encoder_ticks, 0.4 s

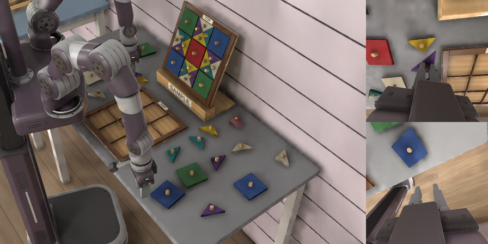R joints 56 33 26 109 -1 12 -59, 243 -465 127, -1 0 -100, 7 -100 0, 32. L joints 4 35 38 101 -3 7 2, 378 212 79, 0 1 -100, 6 -100 -1, 12. Torso joints 822. Base. Camera 29 -1441 1389, 24 68 -69, 95 -33 1
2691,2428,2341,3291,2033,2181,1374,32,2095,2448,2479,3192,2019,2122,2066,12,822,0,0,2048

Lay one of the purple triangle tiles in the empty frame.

2612,2489,2353,3242,2047,2151,1429,32,1976,2440,2488,3204,2026,2111,2380,0,822,0,0,2048
